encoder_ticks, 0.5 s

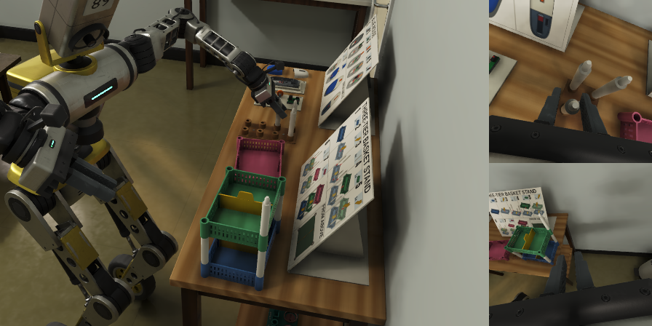R joints 4 114 20 93 -44 64 -23, 456 -367 406, 63 43 -64, 56 -83 0, 15. L joints 100 105 -112 121 -131 55 56, 391 509 75, 57 28 -77, 44 -90 0, 32. Torso joints 326. Base. Camera 909 -804 920, -35 72 -60, 88 47 4
2095,3350,2273,3103,1552,2780,1783,15,3191,3239,774,3422,557,2673,2688,32,326,0,0,2048

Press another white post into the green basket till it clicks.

2095,3350,2273,3104,1552,2781,1783,15,3196,3243,792,3427,574,2689,2674,0,326,0,0,2048
